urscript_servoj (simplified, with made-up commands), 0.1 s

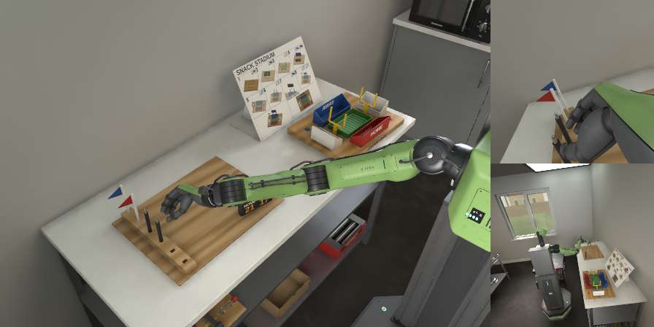R joints 31 52 71 -68 114, 574 -690 996, 72 -28 -64, -36 -93 2, 22, tips 15 28 124, 21 65 126, 4 65 125, -12 66 121. Torso joints 658. Base. Camera 1040 57 1917, -55 -52 -65, -68 73 0
servoj([0.5438, 0.9106, 1.2361, -1.1886, 1.9906])
rq_move(197)
set_thumb([0.015, 0.028, 0.124])
set_index([0.021, 0.065, 0.126])
set_middle([0.004, 0.065, 0.125])
set_ring([-0.012, 0.066, 0.121])
set_torso([0.658])
set_base([0.000, 0.000, 0.0000])

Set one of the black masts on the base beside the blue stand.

servoj([0.5570, 0.8997, 1.2053, -1.1546, 1.9708])
rq_move(196)
set_base([0.000, 0.000, 0.0001])
